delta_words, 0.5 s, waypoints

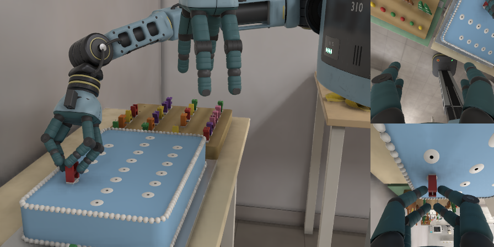R -210 335 782, -12 81 -57, 98 0 -21, 17, tips 18 -16 130, 19 17 130, -19 10 128, -19 -10 128. L 29 130 608, 0 100 0, -20 0 98, 112, tips 19 66 131, 19 -66 131, -19 -66 131, -19 66 131. Base. Camera 1314, 0 31 95, 100 -1 0

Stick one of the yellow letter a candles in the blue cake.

R right 34 up 43 away 67 tipaway 0 open 4t500498500i500501500m500509503r500491503 L right 1 tipaway 0 B500500500
